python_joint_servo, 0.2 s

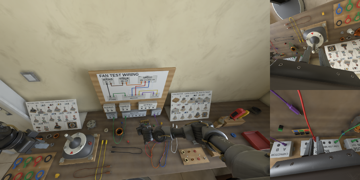R joints 43 24 -99 91 4 -61 81, 513 -89 86, 64 11 -76, -25 96 -8, 11. L joints 110 89 -114 138 -76 -7 110, 326 449 352, 17 -10 -98, 47 88 0, 28. Torso joints 922. Base. Camera 134 -6 865, 74 -6 -67, -7 -100 0
right.servo_j([0.755, 0.410, -1.735, 1.589, 0.063, -1.066, 1.418])
right.gripper.move(0.011)
left.servo_j([1.919, 1.552, -1.994, 2.408, -1.323, -0.118, 1.913])
left.gripper.move(0.028)
torso.move(0.922)
base.move(0.000, 0.000, 0.000)

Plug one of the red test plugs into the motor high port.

right.servo_j([0.701, 0.339, -1.526, 1.460, -0.058, -1.096, 1.494])
right.gripper.move(0.000)
left.servo_j([1.918, 1.551, -1.995, 2.408, -1.322, -0.118, 1.914])
